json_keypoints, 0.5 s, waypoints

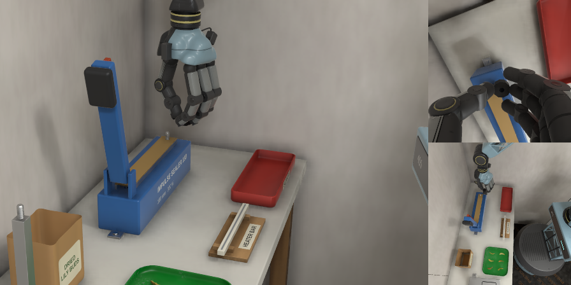R 604 -306 960, 0 0 -100, -85 52 0, 23, tips 0 -20 176, 30 14 176, 0 26 179, -30 15 177. Base. Camera 430 1016 1428, 8 -92 -37, -99 -10 3
{"arm": {"points": [604.1, -305.8, 1079.9, 622.3, -317.1, 959.8, 585.5, -294.5, 959.9], "thumb": [0.0, -20.4, 175.9], "index": [30.3, 14.1, 176.2], "middle": [0.0, 26.1, 179.3], "ring": [-30.3, 14.8, 176.6]}, "base": [0.0, 0.0, 0.000]}

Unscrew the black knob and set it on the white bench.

{"arm": {"points": [564.8, -317.5, 1064.4, 572.9, -328.2, 944.3, 555.0, -305.8, 944.5], "thumb": [0.0, -11.2, 172.8], "index": [30.3, 14.8, 176.3], "middle": [0.0, 11.0, 175.0], "ring": [-30.3, 14.7, 176.7]}, "base": [-0.2, 0.0, 0.000]}
